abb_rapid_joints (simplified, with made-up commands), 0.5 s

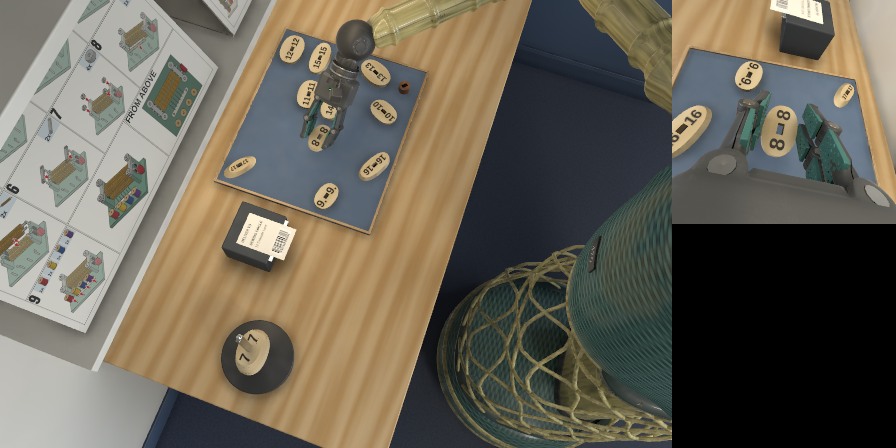R joints 58 57 106 97 107 49 -55, 766 -213 94, 16 69 -71, 98 -21 1, 44. Torso joints 712. Base. Camera 527 401 1369, 10 -31 -95, -95 -30 0
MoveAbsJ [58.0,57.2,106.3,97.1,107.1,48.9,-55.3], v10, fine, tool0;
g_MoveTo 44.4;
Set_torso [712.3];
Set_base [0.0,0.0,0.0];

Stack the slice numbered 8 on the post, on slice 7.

MoveAbsJ [64.0,51.4,104.6,102.2,101.0,50.1,-42.3], v300, fine, tool0;
g_MoveTo 35.4;
Set_base [0.2,0.0,0.0];
